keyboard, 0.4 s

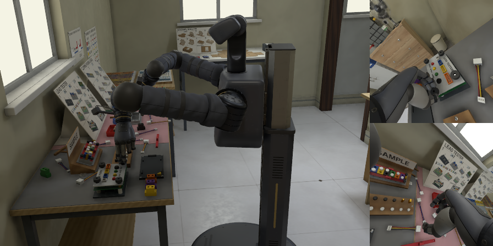R -234 496 1487, 0 100 0, -91 0 41, 29, tips 15 16 124, 15 78 126, 6 43 74, -10 40 66, -22 39 60. L -258 587 1216, 0 100 0, -14 0 99, 16, tips 16 -31 124, 24 -61 125, 6 -61 125, -10 -42 56, -22 -42 51. Base. Camera 659, -1 35 94, 100 4 0

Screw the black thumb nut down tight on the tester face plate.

R> x1 L> a1 e48 x15 thumb 0 2 1 index 0 -1 1 middle 0 -2 1 ring 0 0 2 little 1 1 2
